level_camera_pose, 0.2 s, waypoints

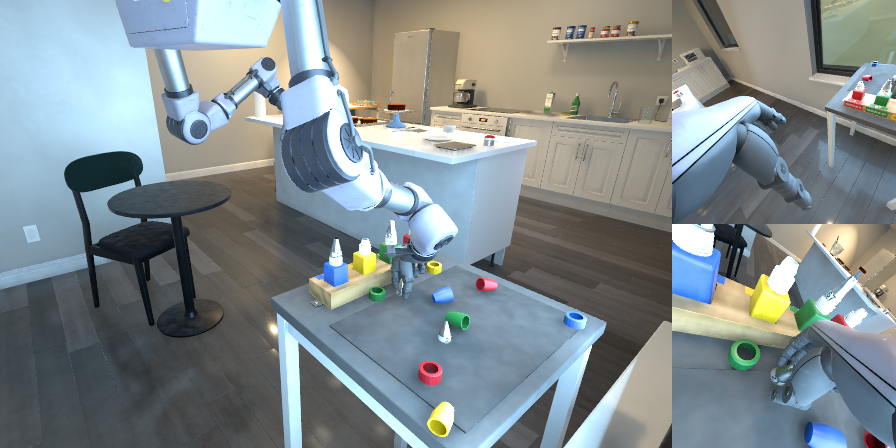R 159 478 801, -1 100 1, -15 -1 99, 28, tips 15 24 124, 22 68 126, 5 68 126, -11 40 66, -27 38 59. L -117 201 1298, 9 95 -31, -98 3 -19, 96, tips 15 12 123, 26 -105 124, 5 -106 125, -16 -106 122, -40 -102 103. Base. Camera 1347, 0 37 93, 100 -1 0
R540620450499600501485499599028t500500500i500500500m500500500r500500500l500500500 L471550575509595469402503481096t500500500i500500500m500500500r500500500l500500500 B500500500

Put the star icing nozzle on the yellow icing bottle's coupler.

R540619450500600500485499599004t500506500i499490500m500490500 L470551575510595469402504480096
